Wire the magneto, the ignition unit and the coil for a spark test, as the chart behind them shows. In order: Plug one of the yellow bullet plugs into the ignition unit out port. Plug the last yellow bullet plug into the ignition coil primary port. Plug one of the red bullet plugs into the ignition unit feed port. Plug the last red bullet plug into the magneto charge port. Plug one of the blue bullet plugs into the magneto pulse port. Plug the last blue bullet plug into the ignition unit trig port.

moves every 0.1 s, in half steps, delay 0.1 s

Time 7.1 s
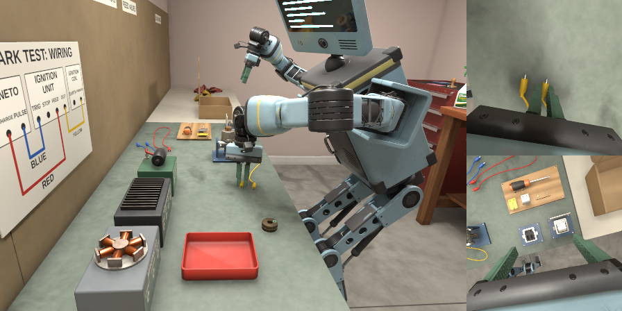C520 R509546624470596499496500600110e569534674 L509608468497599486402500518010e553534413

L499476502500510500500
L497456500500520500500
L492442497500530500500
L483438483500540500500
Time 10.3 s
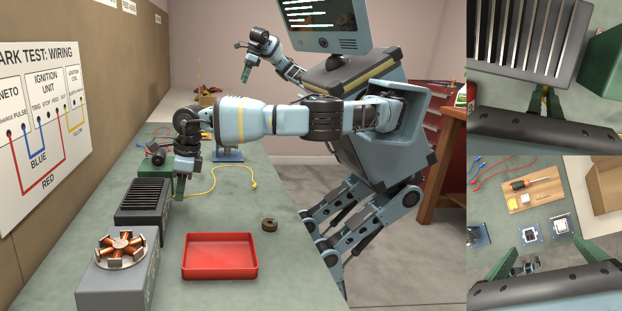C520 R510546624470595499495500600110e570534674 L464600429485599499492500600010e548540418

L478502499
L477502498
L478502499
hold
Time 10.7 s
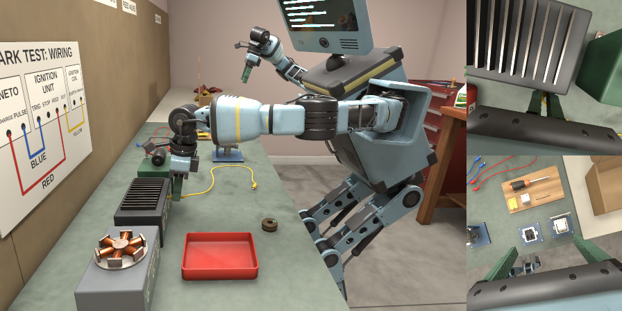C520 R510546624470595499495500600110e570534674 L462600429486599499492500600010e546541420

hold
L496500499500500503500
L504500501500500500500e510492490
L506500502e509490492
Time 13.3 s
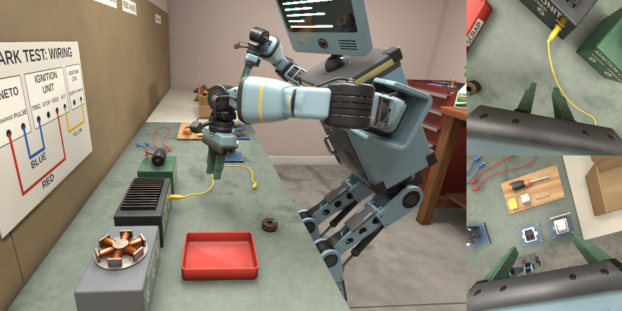C520 R509546624470596499496500600110e569534674 L491589448489599492441500581032e561529407

L590504574501450498500e506486499
L588506573501448498500
L575516563501450498500
L557526547501454498500
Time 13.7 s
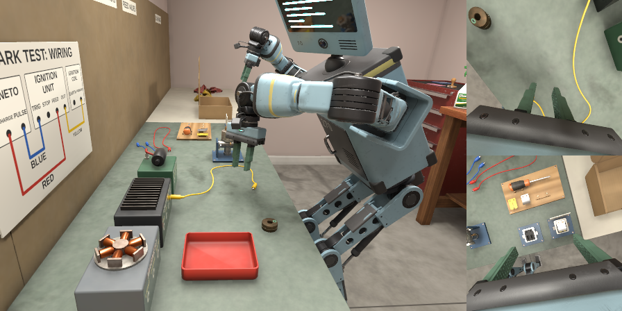C520 R509546624470596499496500600110e569534674 L511590463492599488415500553032e561526408

L535530526501466498500
L516526509500480500500
L505516504500490500500
hold
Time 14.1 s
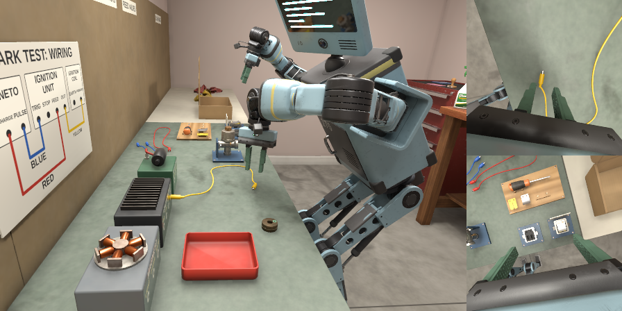C520 R509546624470596499496500600110e569534674 L518596467495599486406500533032e559528409

hold
hold
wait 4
L498500499
hold
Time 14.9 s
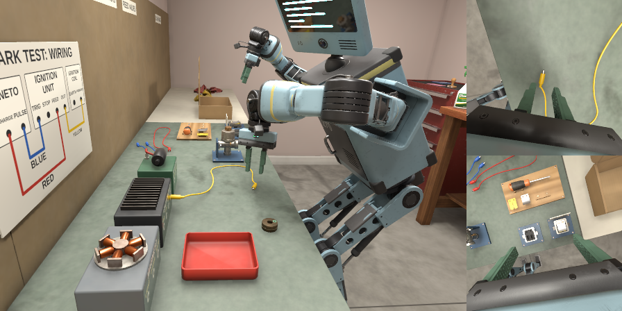C520 R509546624470596499496500600110e569534674 L518596468496599487405500533032e559528409

hold
L501512498
L504526495500498500500e500504500
L504542491
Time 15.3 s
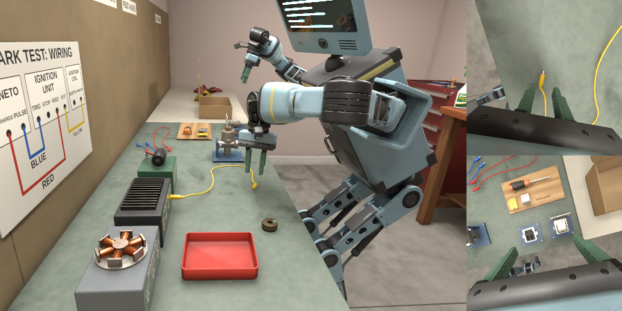C520 R509546624470596499496500600110e569534674 L518599467496599487405500532032e559529409

L506550489500498500500
L503546492
L501532496
L500516497
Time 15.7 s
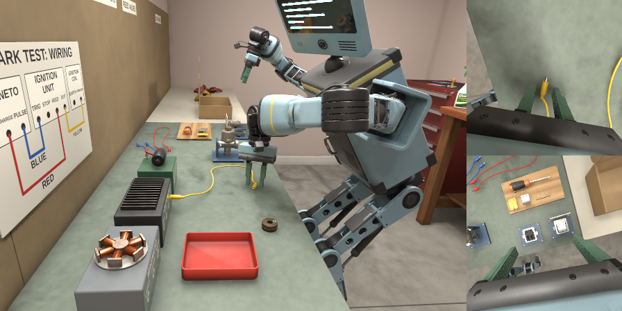C520 R509546624470596499496500600110e569534674 L519608465496599487405500531032e558533408

hold
hold
L501504498500500500468
hold
hold
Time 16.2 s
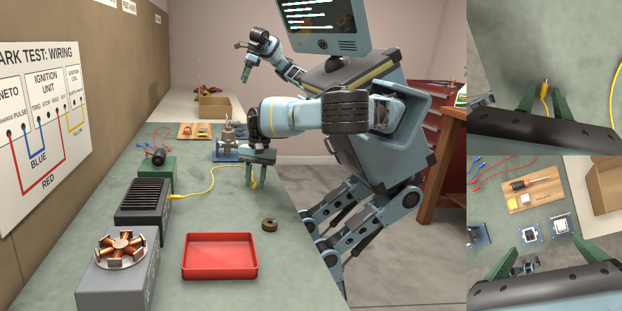C520 R509546624470596499496500600110e569534674 L519608465496599487405500531025e559534408

hold
hold
hold
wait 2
L497492500500504500500
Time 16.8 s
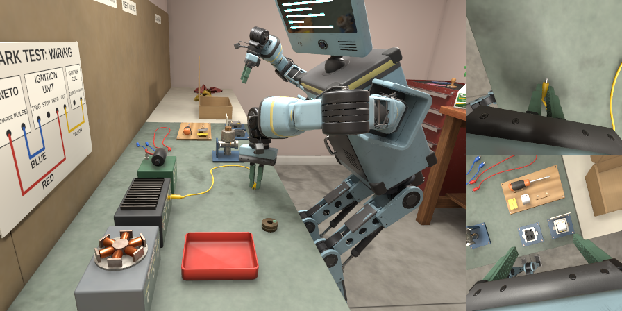C520 R510546624470596499496500600110e569534674 L519608465496599487405500531010e559534408

L496478502500510500500
L492452507500522500500
L484434511500534500500e502464507
L466434512500544500500
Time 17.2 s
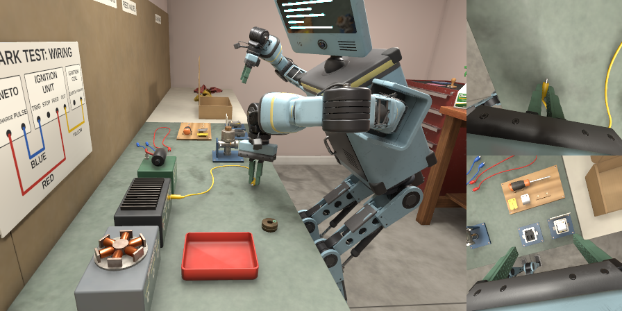C520 R509546624470596499496500600110e569534674 L518601466494599488410500543010e559529408

L444444511500552500500
L427466508500554500500
L411484506499554502500
L402496505499554502500e464504535
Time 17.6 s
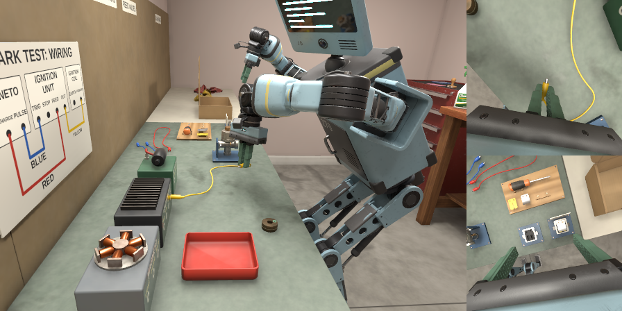C520 R509546624470596499496500600110e569534674 L504591469490599491433500574010e555527413

L399504505499554502500e461508539
L396512506499556502500e459518542
L396520503500554503500e456528547
L407528501500544503500e460532545
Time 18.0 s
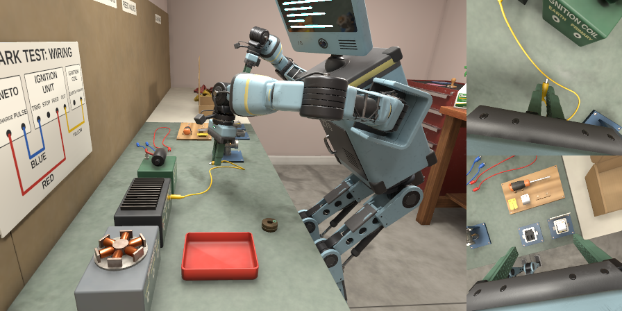C520 R509546624470596499496500600110e569534674 L482592470486599496469500595010e546531423

L426530500499534502500e466526542
L450526498499522502500
L471522499499512502500
L488510499
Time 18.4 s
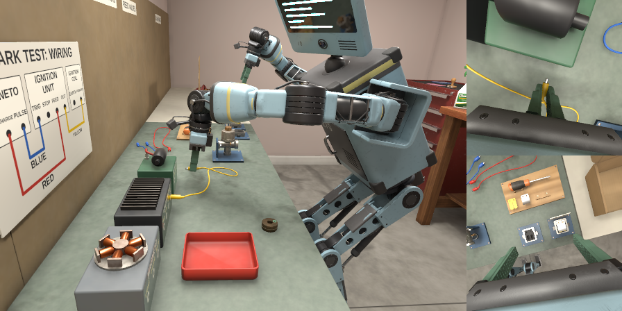C520 R509546624470596499496500600110e569534674 L467598470485599499490500600010e540536430

L498504499
L501502498500500500500
L500500500
hold
hold
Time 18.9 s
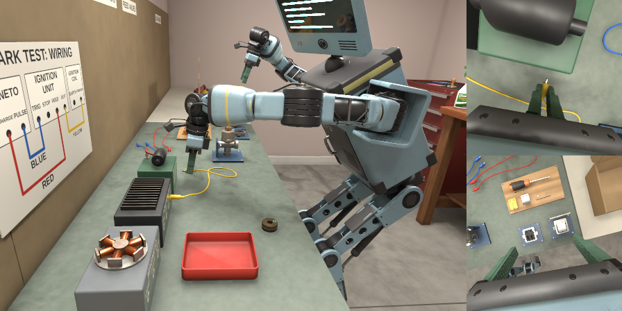C520 R509546624470596499496500600110e569534674 L466599470485599499492500600010e540536430

hold
L492504494
L482508487
L478508489
L478504493
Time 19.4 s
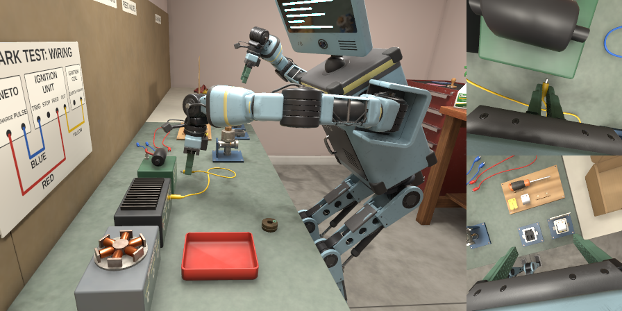C520 R509546624470596499496500600110e569534674 L464600469485599499492500600010e539537432

L477502498
L477500498
L477502498
L475502497
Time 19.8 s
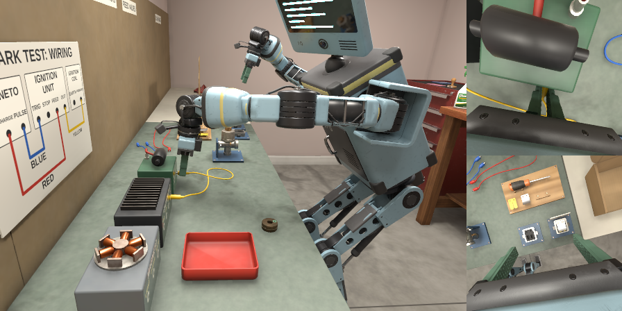C520 R510546624470595499495500600110e569534674 L460600468486599499492500600011e537539436

L478502496
hold
hold
hold
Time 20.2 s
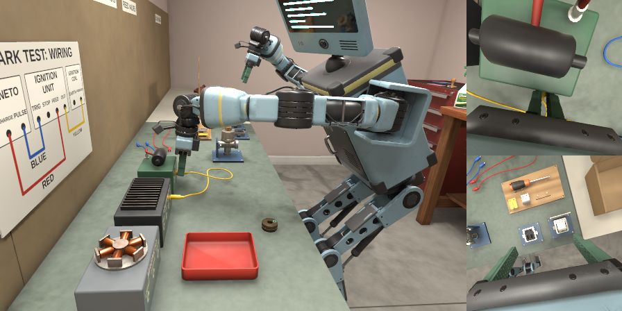C520 R510546624470595499496500600110e569534674 L459600468487599499492500600011e536539437

L494502498500500503500
L504500501500500500500
L506500502
hold
hold
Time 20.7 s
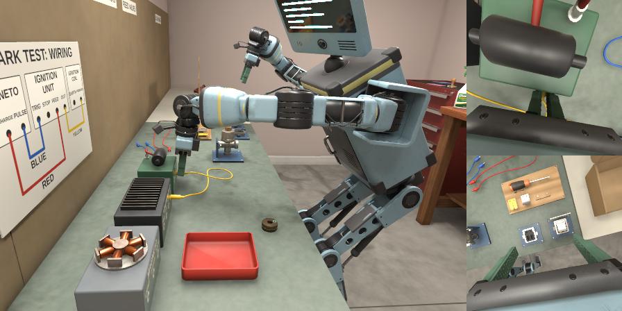C520 R509546624471596499496500600110e569534674 L459600468487599499492500600011e537539436

hold
L500500500500500500500
hold
hold
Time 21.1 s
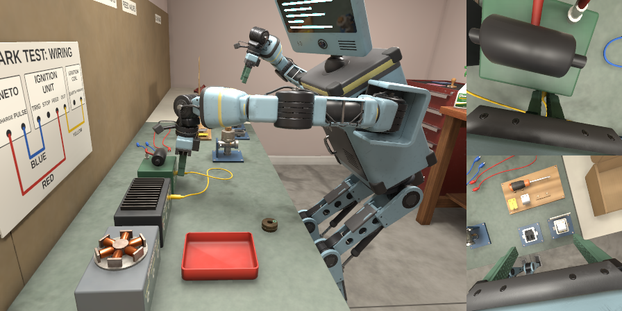C520 R509546624470596499496500600110e569534674 L459600468486599499492500600011e537539436

hold
L503500500500500500521
hold
hold
hold
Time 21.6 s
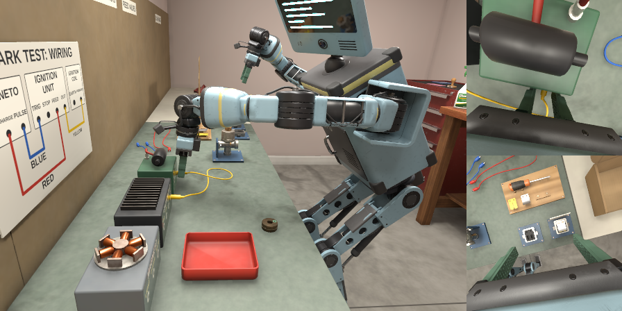C520 R509546624470596499496500600110e569534674 L460600468486599499492500600032e537539435

L500498500
L502490501
L506478502501500498500
L518458503
L529440504
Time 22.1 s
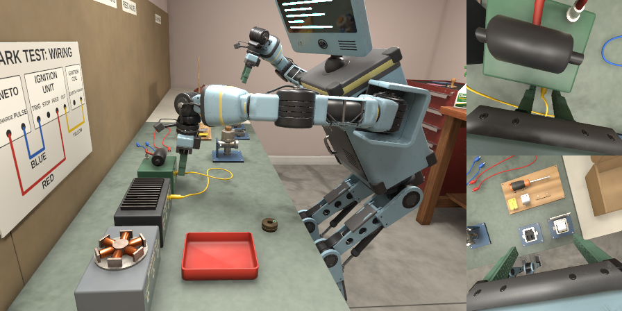C520 R509546624470596499496500600110e569534674 L461596468487599499492500600032e538536434

L546426504
L564422505e534452458
L568426505e538452459
L562438506e536462465
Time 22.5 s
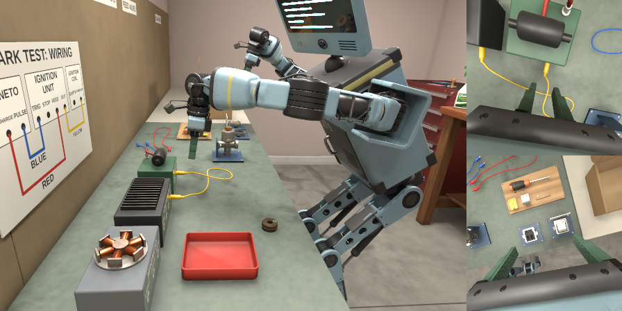C520 R509546624470596499496500600110e569534674 L472580469487599499492500600032e545527425

L545456506
L528474503
L513488502
hold
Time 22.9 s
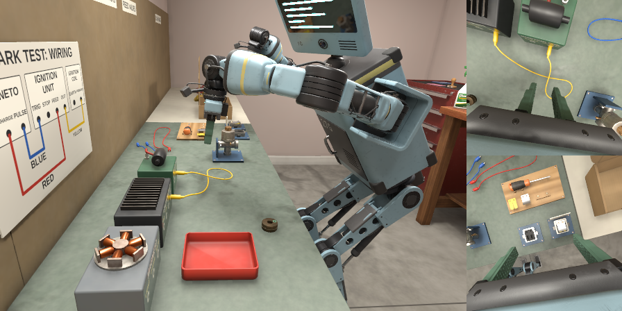C520 R509546624470596499496500600110e569534674 L481572470487599499492500600032e549523422

L500500500
hold
hold
B505498499
B515495498
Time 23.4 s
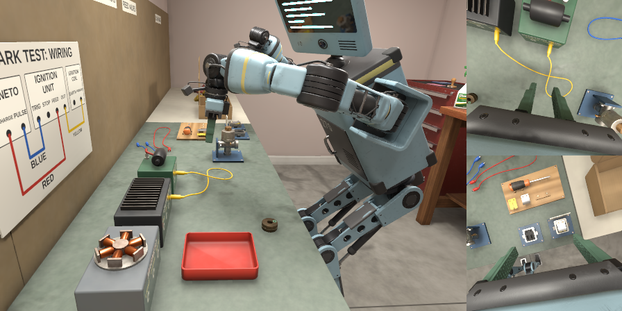C520 R509546624470595499496500600110e569534674 L481571470487599499492500600032e548523422

B527490497
B538486495
B547482494
B554480493
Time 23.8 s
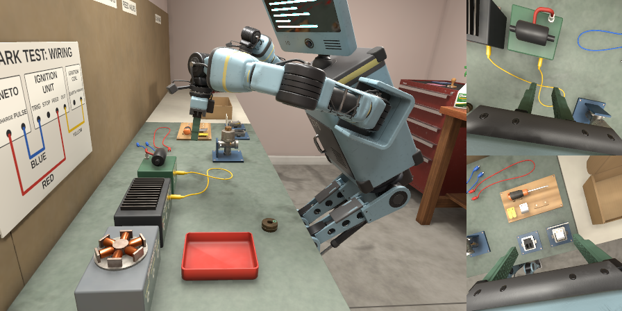C520 R494546630470595499497500600110e554534678 L464572476487599499493500600032e530523427

B557479493
B558479493
B556479493
B552480494
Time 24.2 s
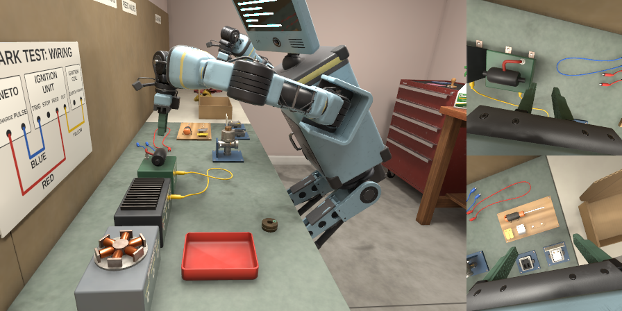C520 R469546639470596500499500600110e531534686 L436572485487599499495500600032e501523435

B545483495
B536487495
B526491496
B515495498
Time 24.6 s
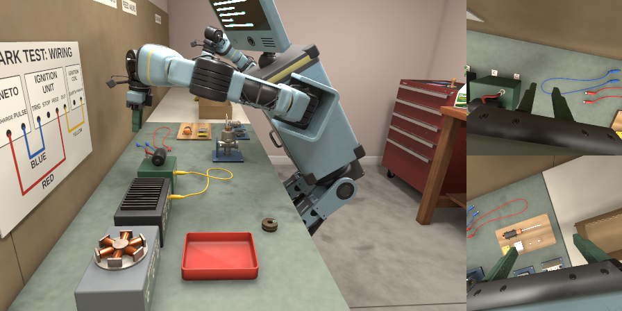C520 R453546645471596500501500600110e516534691 L417572492488599499497500600032e482523441

hold
hold
hold
hold
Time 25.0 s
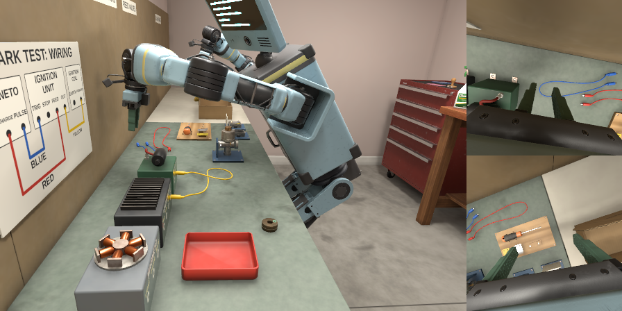C520 R453546645470595500501500600110e515534692 L417571493487599500497500600032e481523441

hold
hold
hold
L501502506500494500500
